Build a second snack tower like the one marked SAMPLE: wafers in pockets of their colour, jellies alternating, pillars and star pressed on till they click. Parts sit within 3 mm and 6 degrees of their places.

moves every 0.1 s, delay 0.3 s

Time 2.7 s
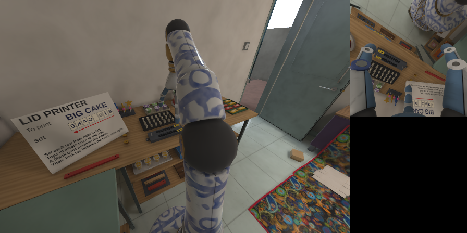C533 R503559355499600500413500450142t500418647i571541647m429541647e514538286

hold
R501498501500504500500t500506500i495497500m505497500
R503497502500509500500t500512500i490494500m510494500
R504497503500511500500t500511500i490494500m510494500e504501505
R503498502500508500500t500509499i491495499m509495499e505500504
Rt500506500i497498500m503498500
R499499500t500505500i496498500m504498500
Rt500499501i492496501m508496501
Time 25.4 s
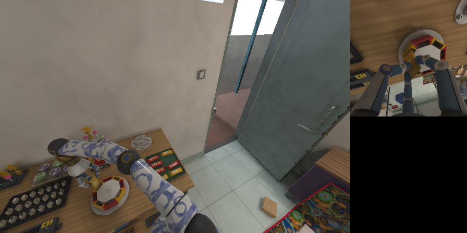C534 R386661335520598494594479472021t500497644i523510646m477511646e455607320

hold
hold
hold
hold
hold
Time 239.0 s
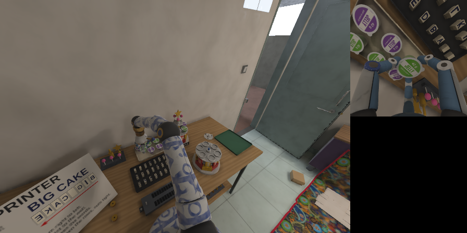C533 R444668400500600501428501431041t500473646i526515646m475514646e495580342

R547490501499535499500
R547491501500536500500
R547491501500535500500
R548490501499535499500
R547491501499535499500e517490491
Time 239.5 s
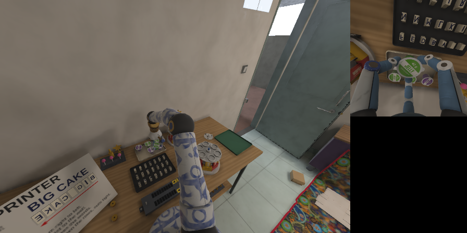C533 R469661400500600500400500490041t500473646i526515646m475514646e508567336

R546491501500534500500
R547491500500534500500
R547490501500535500500
R547491501500535499500
R547491501499535499500
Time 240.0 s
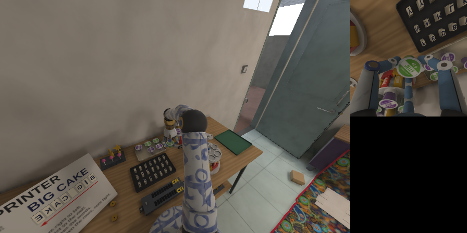C533 R495656401500600501416500554041t500473646i526515646m475514646e517560330

R547491500500535500500
R547491500500535500500
R547491501500535499500
R547492501500535499500
R547492501500535500500
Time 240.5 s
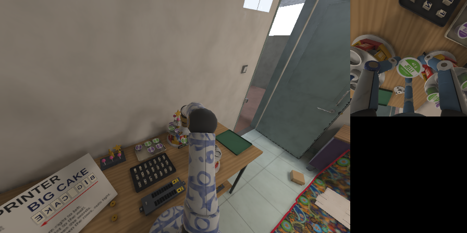C533 R520651401500600501468499595041t500473646i526515646m475514646e523556326

R547493501500535500500
R545496500500533499500
R534501500500525499500
R521505500500515499500
R509505500501507500500
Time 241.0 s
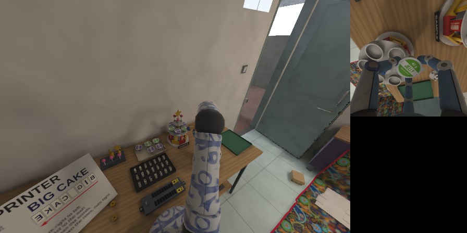C533 R546647401500600500533500594041t500473646i526515646m475514646e529558327

R503502500501502500500
hold
hold
R499504500
R500508499
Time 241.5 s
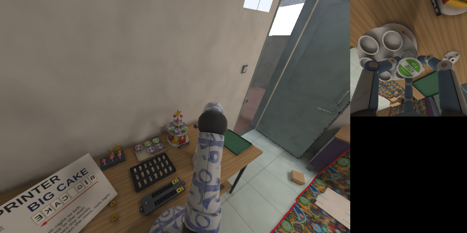C533 R557648401500600501557499582041t500473646i526515646m475514646e532560329

R500510499500500501500
R500509499
R500507500
R500505500i489495496
hold
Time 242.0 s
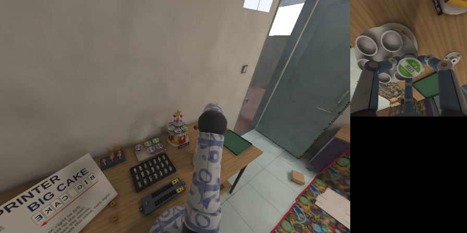C533 R557651401500600501557500582041t500473646i526515646m475514646e532560329

R500501500
hold
hold
hold
Rt500504499i495497499m506497499
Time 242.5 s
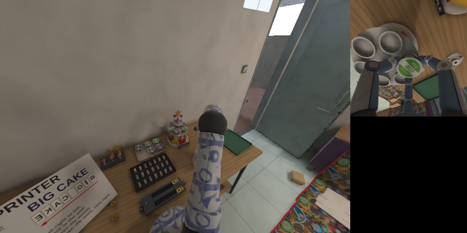C533 R557654401499600501557500582040t500473646i525515646m475514646e532561330

Rt500499500i499500500m501500500
Ri501500500m499500500
Rt500498500i501501500m499501500
Rt500498500i502501500m498501500
Rt500497500i502501500m498501500
Rt500492500i506504500m494503500
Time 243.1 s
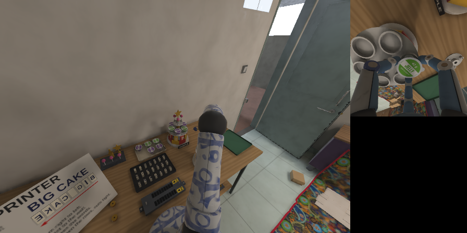C533 R557654401499600501557500582045t500471647i527516646m473515647e532561330

Ri505503500m495503500
Rt500494500i503502500
Ri501500500
Rt500499500
hold
hold
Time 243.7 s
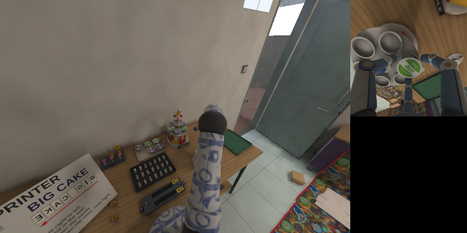C533 R557654401499600501557500582059t500462647i532519647m468518647e532561330

R500494500
R499486500
R495476500
R487470501500501500500
R469482502500504500500
R452498504500506500500
R443511504499507500500
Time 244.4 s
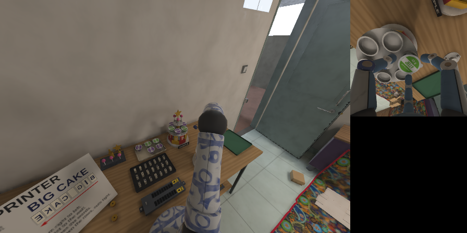C533 R556648401499600501557500582059t500462647i533519647m468519647e531559328

R442516504500507500500
R443518503500506500500
R442518504500506500500
R442519504500507500500
R443519504500507500500
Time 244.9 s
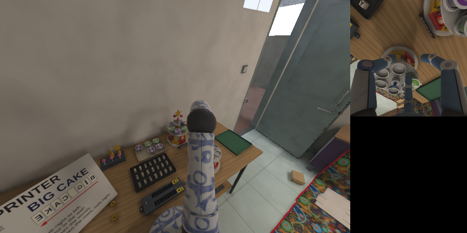C533 R531647403500600501565500576059t500462647i533519647m468519647e520557327

R443518503500507501500
R443518504500507501500e477513509
R442518504500507500500e476516509
R442519503500506500500
R443519503501506500500
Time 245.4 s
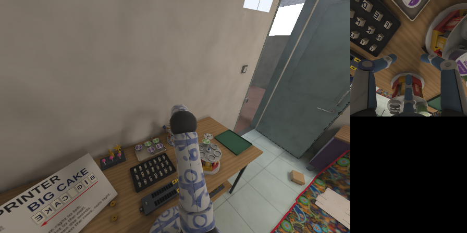C533 R500657405500600500575500567059t500462647i533519647m468519647e506562331

R444519504501506500500
R446520504501506501500
R451521503501506501500
R466519502500504501500
R481515501500502501500
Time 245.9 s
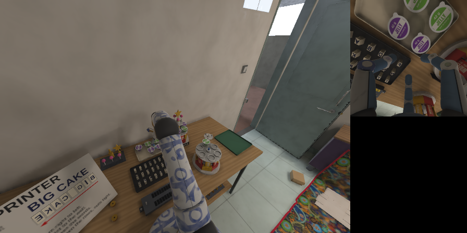C533 R468668407501600500582500557059t500462647i533519647m468519647e491574336

R493509501
R499503500501500500500
hold
R500499500
R500501500
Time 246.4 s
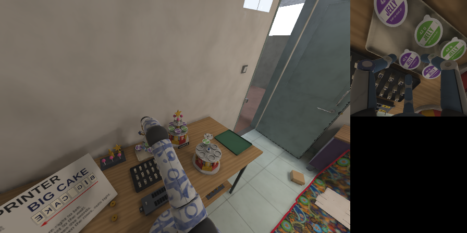C533 R452677408500600499586500551059t500462647i533519647m468519647e482584339

R500511501500500501500
R501521502
R501516502
R500505501
hold
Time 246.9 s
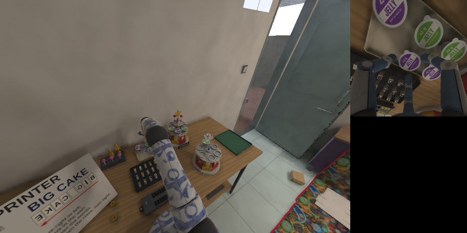C533 R452679408500600500586500551059t500462647i533519647m468519647e482585340

Rt500503500i498499500m503499500
Rt500505500i496498500m505497500
Rt500505500
Rt500505500i496498500m505497500
Rt500505500i496498500m505497500
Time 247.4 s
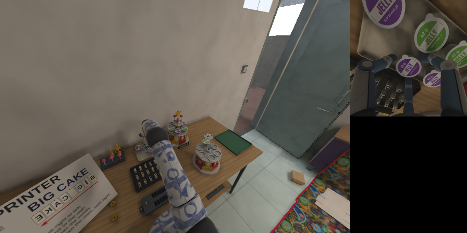C533 R452683409499600500586501551059t500463647i532519647m468519647e482587341

Rt500505500i496498500m505497500
Rt500505500i496497500m505497500
Rt500501500i499499500m502499500
Rt500504498i495497498m506496497
Rt500507497i491495496m510494495
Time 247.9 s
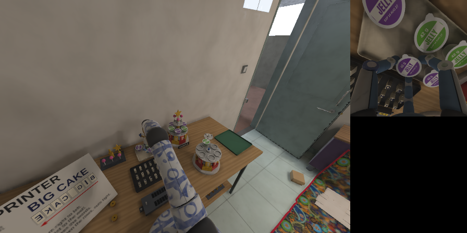C533 R452683409499600500586501551044t500470647i527516647m475515647e482587341

Rt500510497i489494496m512493495
Rt500509497
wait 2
R500494500m510493496
R503486499500501500500
R514473495500506500500
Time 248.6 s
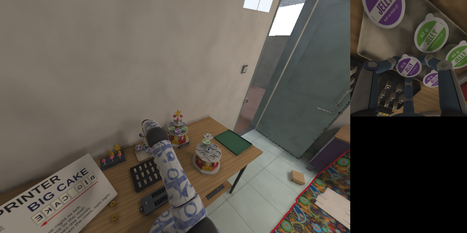C533 R452683409499600500586501551041t500472646i525515646m476514646e482587341

R527465491500511500500
R541467486500516500500
R551474482500521500500
R557479480500523500500
R559481479499523500500
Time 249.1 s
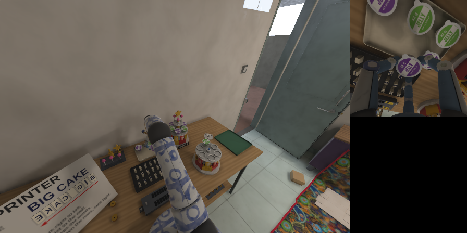C533 R461671406499600501591501541041t500472646i525515646m476514646e485578337

R559481479499523499500
R558481480499523499500
R558482480499524500500
R559482480499524500500
R558482480499523499500
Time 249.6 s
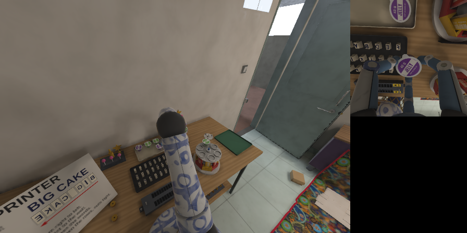C533 R491660395499600501600501500041t500472646i525515646m476514646e497559325

R558482479499523499500
R558482479499523499500
R558482480499523499500
R559482480499524499500
R559484480499524500500
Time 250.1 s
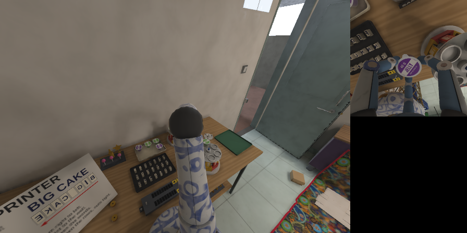C533 R522651384499600501591502458041t500472646i525515646m476514646e508549315

R556491480499522500500
R550500482500520499500
R533509488500513499500
R516514494499506499500
R505510499
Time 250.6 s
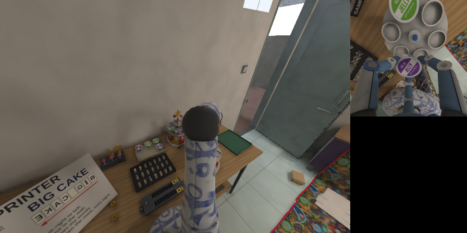C533 R553644373498600501565502424041t500472646i525515646m476514646e517545310

hold
hold
hold
R499504500
R498508500
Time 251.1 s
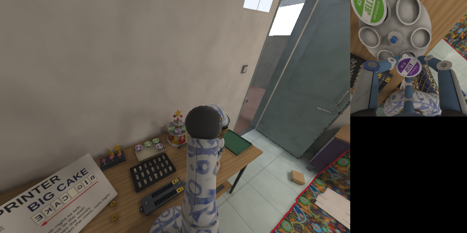C533 R560648371499600501558501418041t500472646i525515646m476514646e519547312

R498509500
R499508500
R500507499
R500506500
R500503500
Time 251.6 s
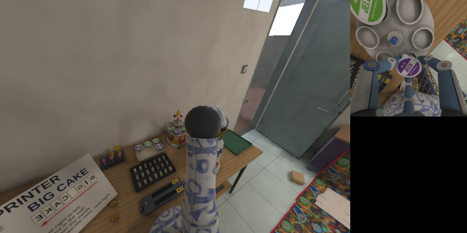C533 R559651371500600501558501419041t500472646i525515646m476514646e519548313

R500501500
Rt500509497i490493496m510492496
hold
hold
Rt500505498i495497498m505496498
Rt500501500i500500501m501500500
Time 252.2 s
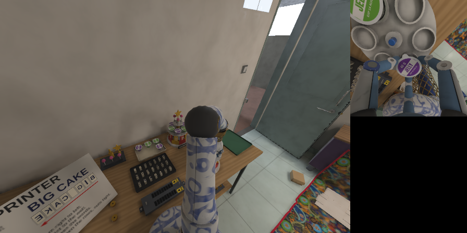C533 R559654371500600501558501419041t500472646i525515646m476514646e519548315

Rt500499500i501501500m499501500
Rt500499500i501501500m499501500
Rt500498500i502501500m498501500
Rt500497500i502501500m498501500
Rt500493500i506503500m493504500
Ri505502500
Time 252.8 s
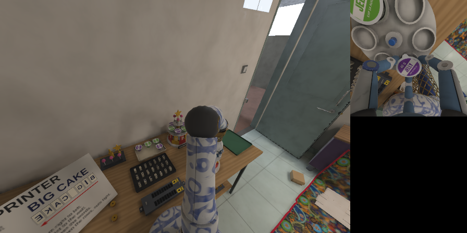C533 R559654371500600501558501419045t500470647i527516646m474515647e519548315

hold
hold
hold
hold
R500493500
R499485501
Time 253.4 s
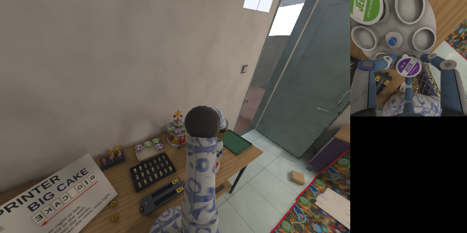C533 R559654371500600501558501419059t500462647i533518647m467519647e519548315

R493475503500497500500
R483471508500493500500
R467485517500486500500
R452504525500480500500
R444516529500477500500
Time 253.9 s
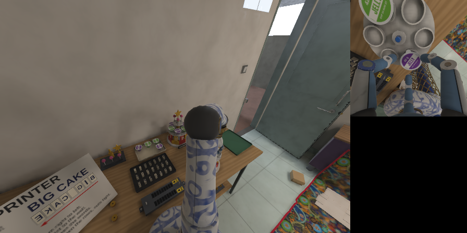C533 R557645372500600501561501420059t500462647i533518647m467519647e518547312

R443519529500477501500
R443521529500477501500e487514520
R444522529500477500500
R443522529501476500500
R443521528501477501500
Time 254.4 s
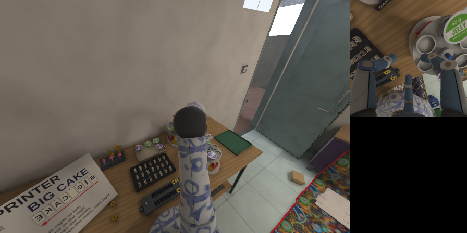C533 R530649386500600500586500449059t500462647i533518647m467519647e511549316

R444521528501477501500
R444522529501476501500
R443522529501476501500
R444522529501477501500
R446523528501478500500
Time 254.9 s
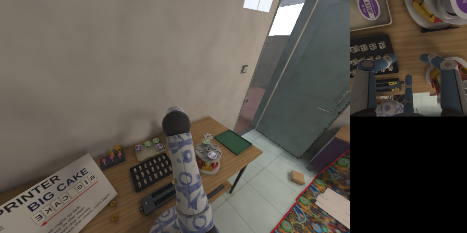C533 R499661401500600500600500491059t500462647i533518647m467519647e501560328

R452524525501480500500
R466522517501486501500
R482517510501492501500
R493509505
hold
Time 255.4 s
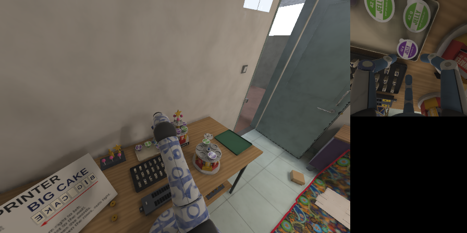C533 R471673415501600499595500531059t500462647i533518647m467519647e490581341

hold
hold
hold
R500512501500499501500
R501522502t500503500i498499500m503498500
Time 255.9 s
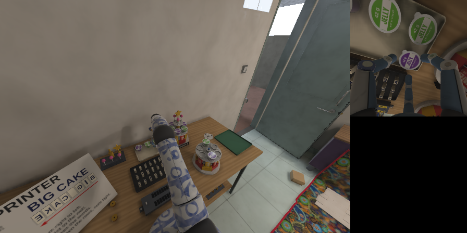C533 R468676417500600500594500535059t500462647i533518647m467519647e488587343

R501517502t500505500i496498500m505497500
Rt500505500i496498500
R500500500t500505500i496498500m505497500
Rt500505500i496498500m505497500
Rt500505500i496498500m505497500
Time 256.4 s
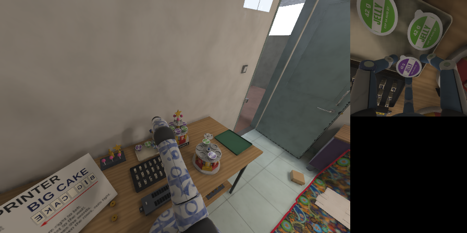C533 R468683418499600500593501536053t500466647i530517647m470517647e489590345

Rt500505500i496498500m505497500
Rt500501499i499499499m502499499
Rt500504498i494497498m506496497
Rt500508497i490494496m510494495
Rt500509497i488494496m511493495
Rt500509497i489494496m511494496
